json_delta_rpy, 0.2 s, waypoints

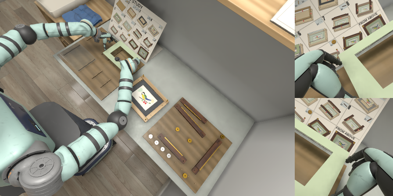R 666 4 80, 1 30 -95, 100 -1 1, 61, tips 11 -10 103, 13 89 104, 5 36 63. L 666 224 80, 1 -31 -95, -100 -1 -1, 61, tips 11 11 103, 12 -89 104, 5 -36 62. Base. Camera 307 -380 871, 31 19 -93, 69 -72 8

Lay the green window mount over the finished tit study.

{"right": {"position": {"x": -0.7, "y": 1.9, "z": 2.6}, "rotation": {"roll": 0.2, "pitch": 0.1, "yaw": 0.0}, "grip": 0.76, "thumb": {"thumb_x": 5.0, "thumb_y": -0.1, "thumb_z": 0.0}, "index": {"index_x": 1.8, "index_y": 1.0, "index_z": 0.2}, "middle": {"middle_x": -0.8, "middle_y": 0.0, "middle_z": -0.5}}, "left": {"position": {"x": -0.6, "y": -2.1, "z": 1.8}, "rotation": {"roll": -0.2, "pitch": 0.2, "yaw": -0.1}, "grip": 0.76, "thumb": {"thumb_x": 4.7, "thumb_y": 0.0, "thumb_z": 0.0}, "index": {"index_x": 1.7, "index_y": -0.4, "index_z": 0.2}, "middle": {"middle_x": 0.0, "middle_y": 0.0, "middle_z": 0.5}}, "base": {"forward": -0.1, "left": 0.0, "turn_left": 0.0}}
